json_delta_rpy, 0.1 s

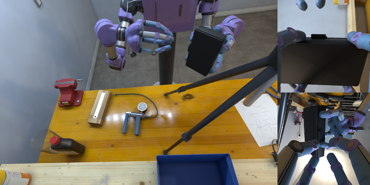R 525 -79 449, 19 96 -19, -72 26 64, 28, tips 0 -27 184, 32 -2 185, 3 21 183, -31 1 185. L 586 62 408, 69 -72 11, -47 -56 -68, 140, tips 0 80 179, 72 8 179, -11 -80 179, -85 -7 179. Camera 1064 -162 895, -54 -9 -84, 4 99 -14

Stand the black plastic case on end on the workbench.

{"right": {"grip": 0.90, "thumb": {"thumb_x": 0.0, "thumb_y": -12.5, "thumb_z": -2.9}, "index": {"index_x": 16.3, "index_y": 0.4, "index_z": -9.7}, "middle": {"middle_x": -0.3, "middle_y": 15.4, "middle_z": -3.9}, "ring": {"ring_x": -16.2, "ring_y": -0.2, "ring_z": -10.2}}, "left": {"grip": 0.64, "thumb": {"thumb_x": 1.0, "thumb_y": -0.6, "thumb_z": 0.6}, "middle": {"middle_x": -1.1, "middle_y": 0.0, "middle_z": -0.1}, "ring": {"ring_x": 0.4, "ring_y": 1.7, "ring_z": 0.1}}}
